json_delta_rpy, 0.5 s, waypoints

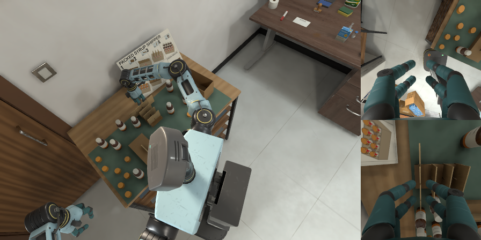R 545 -383 136, 0 0 -100, -92 39 0, 18, tips 19 -17 131, 19 17 131, -19 17 131, -19 -17 131. L 386 275 329, 0 0 -100, 0 -100 0, 20, tips 19 18 131, 19 -18 131, -19 -18 131, -19 18 131. Base. Camera -62 119 1148, 27 -39 -88, -92 -36 -12

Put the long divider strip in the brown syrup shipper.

{"right": {"position": {"x": 1.9, "y": 2.1, "z": -40.4}, "rotation": {"roll": -0.1, "pitch": 0.1, "yaw": 0.0}, "grip": 0.05, "thumb": {"thumb_x": 0.0, "thumb_y": 6.6, "thumb_z": 0.0}, "index": {"index_x": 0.0, "index_y": -7.7, "index_z": 0.0}, "middle": {"middle_x": 0.0, "middle_y": -7.7, "middle_z": 0.0}, "ring": {"ring_x": 0.0, "ring_y": 7.7, "ring_z": 0.0}}, "left": {"position": {"x": 0.3, "y": 0.0, "z": -0.1}, "rotation": {"roll": 0.0, "pitch": 0.1, "yaw": 0.0}, "thumb": {"thumb_x": 0.0, "thumb_y": 0.2, "thumb_z": 0.1}, "index": {"index_x": 0.0, "index_y": -0.6, "index_z": 0.3}, "middle": {"middle_x": 0.0, "middle_y": -0.6, "middle_z": 0.3}, "ring": {"ring_x": 0.0, "ring_y": 0.6, "ring_z": 0.3}}, "base": {"forward": 0.0, "left": -0.1, "turn_left": 0.0}}
